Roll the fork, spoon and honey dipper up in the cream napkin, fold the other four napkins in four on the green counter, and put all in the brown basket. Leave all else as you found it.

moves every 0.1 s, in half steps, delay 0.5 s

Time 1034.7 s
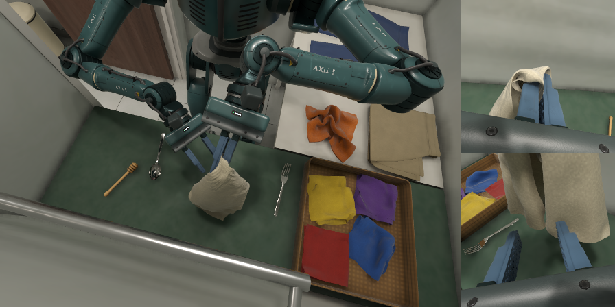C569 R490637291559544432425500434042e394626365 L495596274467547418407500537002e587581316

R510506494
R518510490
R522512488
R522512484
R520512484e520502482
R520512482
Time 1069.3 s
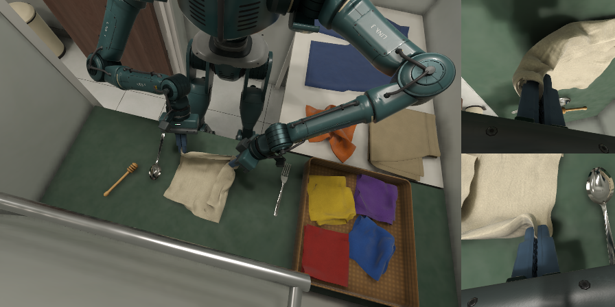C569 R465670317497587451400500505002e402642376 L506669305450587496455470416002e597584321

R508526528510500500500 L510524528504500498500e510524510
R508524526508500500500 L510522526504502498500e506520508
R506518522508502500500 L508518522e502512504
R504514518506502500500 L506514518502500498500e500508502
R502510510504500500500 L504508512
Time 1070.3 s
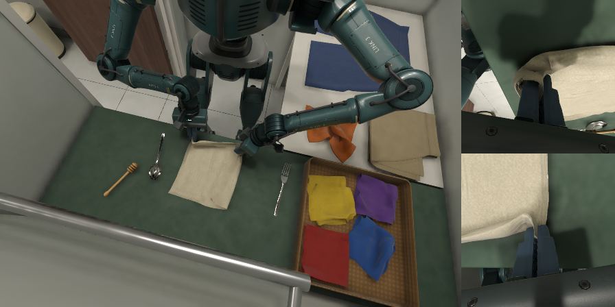C569 R470684332499595468400500505002e405646382 L511683321455589501453477414002e601597325

R498502502502500500510 L502502502502500500510
R496504504502500500519 L504504502502500500518
R496502506 L504504502
R496500510500500500512 L504500502500500500508
R496496510 L506496502
R496490508 L508490500
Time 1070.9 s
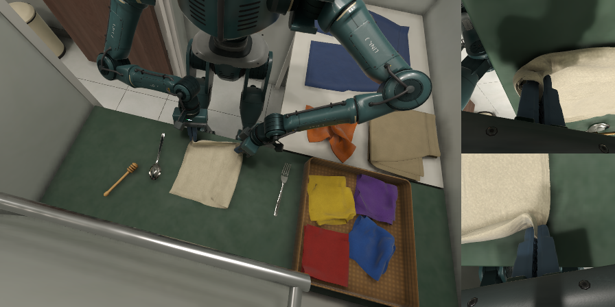C569 R470684333499595469400501505002e405646383 L511684321456590501453478414005e600597325

R496484508 L508484500
R496478508500500500504 L508478500
R496470506 L510472498
R496464504 L512468498500500500503
R496464504e498494484 L510468498
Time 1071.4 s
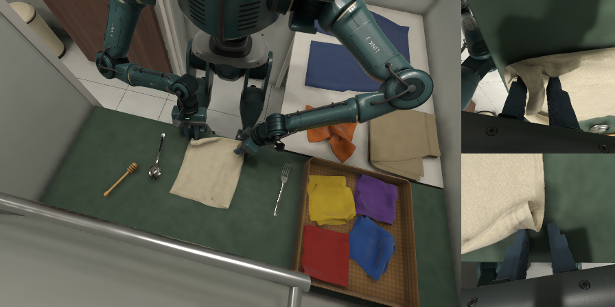C569 R469684335499595469400500505023e404646384 L513683322456590502453479414022e602596325

R498466504500500500503e498494484 L508468498
R498472502 L506472498
R498480502 L506480498
R500490500 L504490500
R500496500
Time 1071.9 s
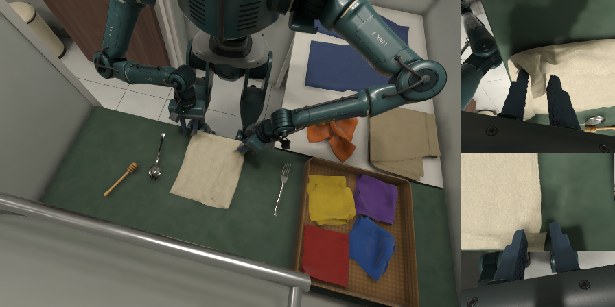C569 R468676337499595469400500505027e403645382 L516676321456590502453479414025e606592328

hold
hold
hold
L498500498498502500503
R492498498 L496496496496506496500
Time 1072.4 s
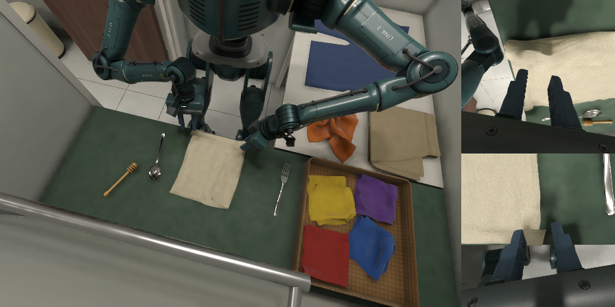C569 R467671337499595469400500505030e403644381 L517671321456590502453479414025e608589330

R482494498502500500500 L494490490494508492500
R470490498504500500500 L490484484490514488500e472480476
R462490496506500500503 L488480482488518484504e464472470
R462492496506500500500 L486482480486520482500
R464492494506500500500 L486486480486522480500
R468494494 L488490480488522482500
R472498494504500500500 L488494480488524486500
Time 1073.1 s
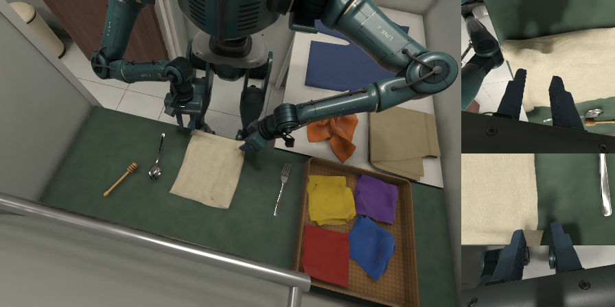C569 R465670337499595470400500505030e400643381 L516670320459591500448477417028e605587326

R476500496504500500500 L488498482490526488500
R476500494504500500500 L488502484492528490503
R478500494504500500500 L488502484492528490500
R478500492504500500500 L488500484492528490500e468484486
R480502492 L488500484492528492500
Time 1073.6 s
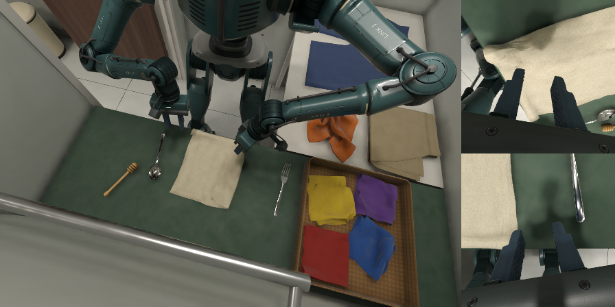C569 R455668336499597475400500505033e393638384 L512666314475597495430478432032e594581319

R480502494502500500500 L488502484492530492500
R482504496504500500500 L490504484492530490500
R482504494504500500503 L490504484492528490500
R482504492504498500500 L490504484494528492500
R484504492 L490504484494528492500
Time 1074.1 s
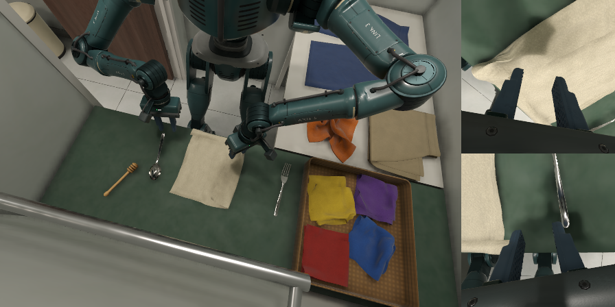C569 R449668334499598479400500505033e389635386 L509666310483598493412482455035e585579315

R488506494502500500500 L490506486492528492500
R488508494504500500500 L490508486492528490500
R488508494 L492508486492528490500e474492494
R490510494502500500500 L492510486492528492500e472490494
R494510494504500500500 L492510488494526492500e480496496
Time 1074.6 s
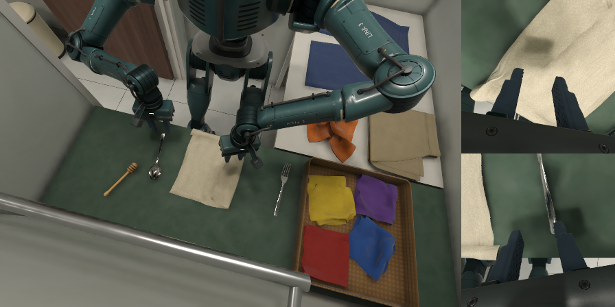C569 R444669332499598482400500504036e387633387 L506667306489599490402487482035e578578313

R496510494 L494510490494522494500e482500496
R498508496 L496508492496518494500e490500498
R498506498 L498504494496512496500
L500504498
hold
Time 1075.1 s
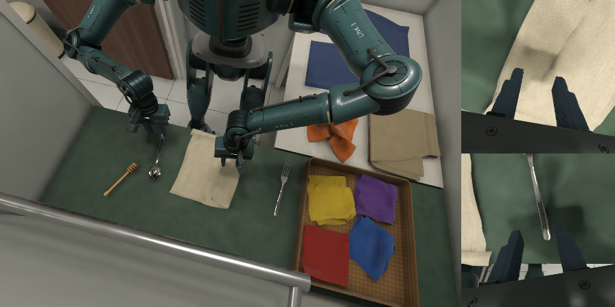C569 R441671331499599484400500504036e386632387 L503669302494599485401495509035e571577311

L500500500500500500500
hold
R500500498502500500500 L500500498500500500503
R506500488502502500500 L496502494502498500500
R512498476502504500500 L494502488504498500505
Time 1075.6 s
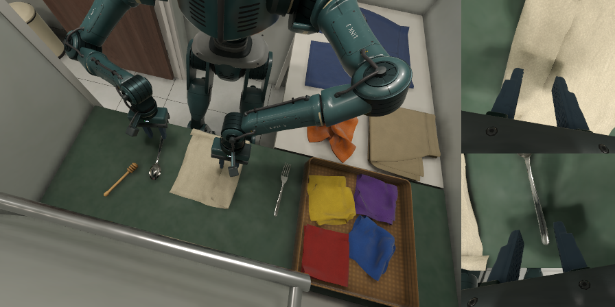C569 R440673330499599485400500504036e386633387 L502670300496598482402500521035e569577311

R520498464502506500500 L490504482506498498500
R524498454504510500503 L488506476506496498503
R524498448504512500500 L486508472506494498500
R522500448504510500503 L486510470506496500500
R517500446502508500500 L486514470504496500500
R515500446 L486516470502498500500
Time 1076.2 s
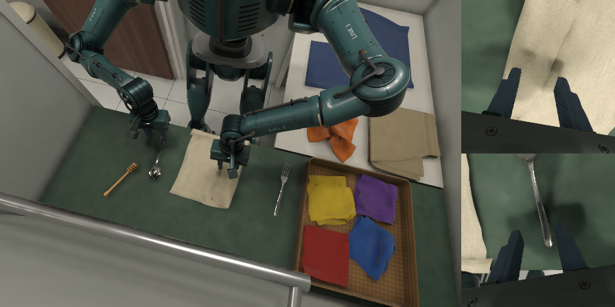C569 R442673326499599487400500506036e390635382 L502671298496599484402500520040e567578311

R513502446500502500500 L486520470
R509504444 L486524468500500500503
R508506450e522486468 L488526470e474518500
R506506456500500500503 L490526474
R504504466 L492520482
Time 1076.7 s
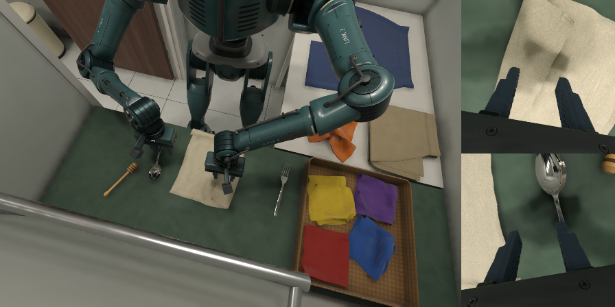C569 R448673312498600490401499515041e400636369 L498674291498599489401500516043e563583310

R502504476 L496514488
L498508494
R500500498 L498502498
hold
hold
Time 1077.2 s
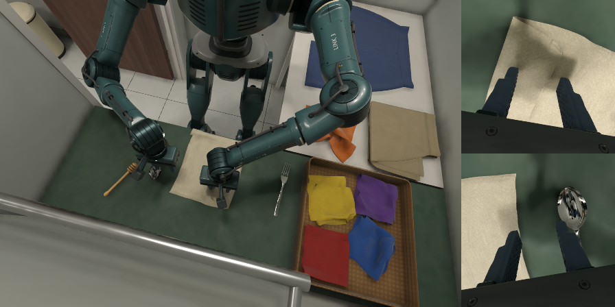C569 R450674299498600491401499515044e406634361 L495680283498599490401500516046e557588310

L498502496502502498500
L496506492506502498500
L494508490508504498500
L492510488508506498497
L492510488508506498500
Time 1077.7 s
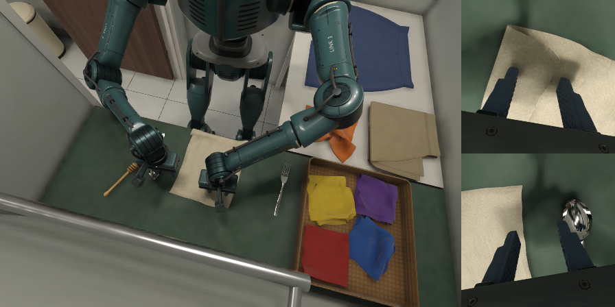C569 R451674296498600491401499515044e407634360 L494682282498599490401500516046e556589310

L492508488508506498500
L496506492506504500500
L496504494504502500500
hold
hold
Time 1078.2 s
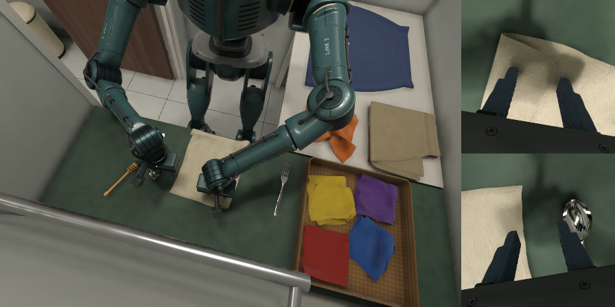C569 R451674297498600491401499515044e407634360 L492683279500600496402500520043e552593310

hold
hold
L500502500
L500504500
L500504500
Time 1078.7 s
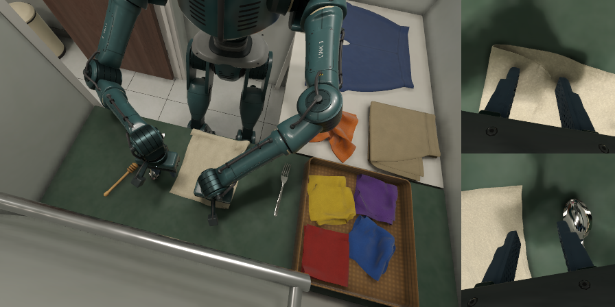C569 R450674297498600491401499515044e407634360 L491685278500600500403500522043e550596311

L500504500
hold
L500502500
L500504500
L500504500
L500504500
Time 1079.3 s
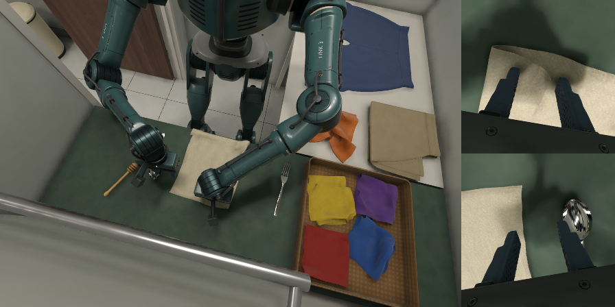C569 R451674297498600491401499515044e407634360 L491685278500600500402500522043e549596311

hold
L500504500
L500504500
L500500500
hold
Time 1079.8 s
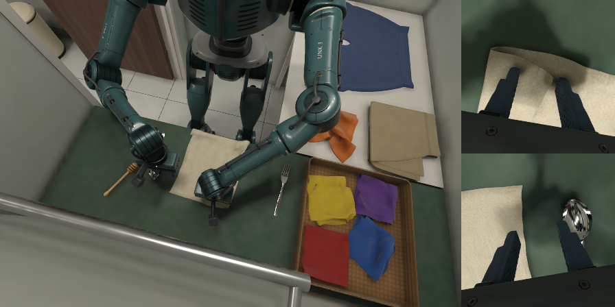C569 R451674297498600491401499515044e407634360 L492686278500600500402500522043e549597311

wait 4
L502500500500500500495
L506500500500500500490
L506500498
L506500498500500500490
L508500498500500500490
L508500498500500500494
L508502498
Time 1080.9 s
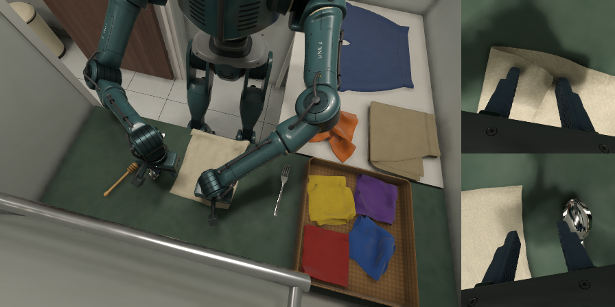C569 R451674297498600491401499515044e407634360 L492686278500600500402500522035e550597311

L506502498500500500494
L506500498
L506500500500500500494
L508502498500500500494
L510502498500500500495
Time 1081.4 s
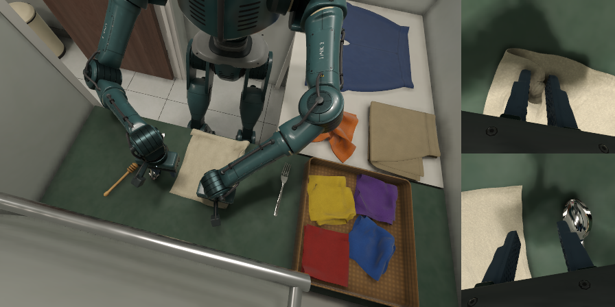C569 R451674297498600491401499515044e407634360 L494686277500600500402500522018e551597311

hold
hold
hold
hold
hold
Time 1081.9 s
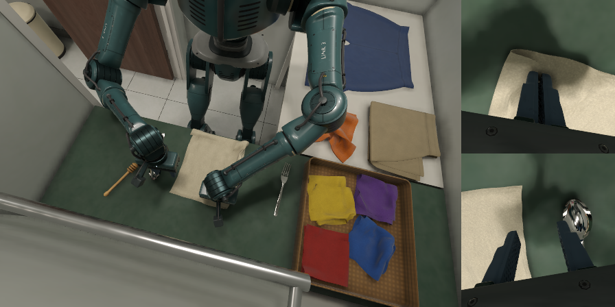C569 R450674297498600491401499515044e407634360 L496686277500600500402500522002e553596311

L502500500
R502502496502502500500 L502494498
R504504492504504498500 L504486498
R506504486506504498500 L506476496
R508506484508506498497 L510472496
R510508484510508498497 L512474496
R510508484510506498500 L514478494500502502500
R512508482506504498500 L516482494
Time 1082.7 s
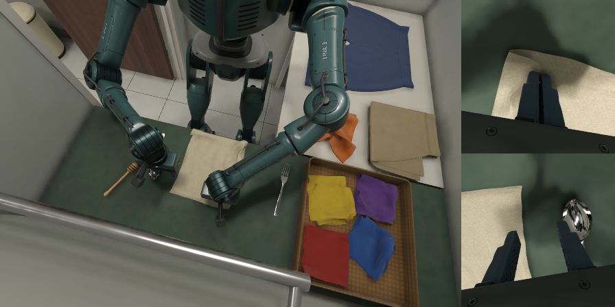C569 R451675296498600492401499516044e408633359 L497686276500600500402500522002e554595310

R514508482 L520486492502500500500
R516510482 L522490492
R516510482 L528490490
R516510482 L530492490e520486500
R516510484 L530494490
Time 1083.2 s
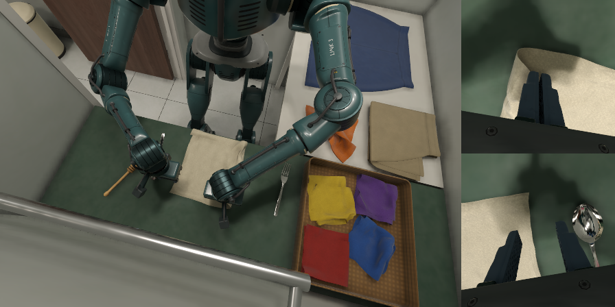C569 R453677292500600500402500522041e414632354 L500679275500600500403500523002e559591310

R514512488 L528496490
R510512490 L526498490
R506512492 L524504490
R506514494 L522510490
R504514496 L520516490
